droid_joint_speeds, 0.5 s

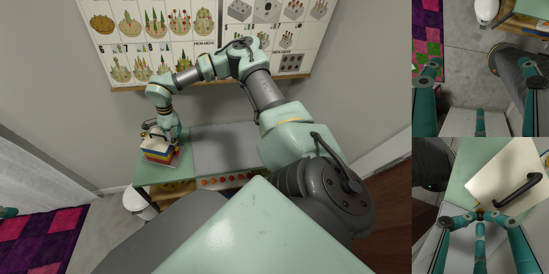R joints 105 36 -118 99 -104 82 -111, 511 -197 164, 0 0 -100, 83 -56 0, 14, tips 0 -15 146, 13 7 147, -13 7 147. L joints 111 61 -86 124 -114 128 -59, 369 288 336, 0 0 -100, 19 -98 0, 142, tips 0 82 147, 71 -41 147, -71 -41 147. Torso joints 404. Base. Head -39 48. Camera 87 -49 637, 52 -42 -74, -63 -78 0

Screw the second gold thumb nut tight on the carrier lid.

[-0.05, 0.00, 0.00, -0.01, -0.03, -0.03, -0.03, 0.90, 0.000, 0.000, 0.000, 0.000, 0.000, 0.000, 0.000, 0.000, 0.000, 0.00, 0.00, 0.00, 0.00, 0.00, 0.00, 0.00, 0.00, 0.000, 0.000, 0.000, 0.000, 0.000, 0.000, 0.000, 0.000, 0.000, 0.000, 0.000, 0.000, 0.000, 0.00, 0.00]
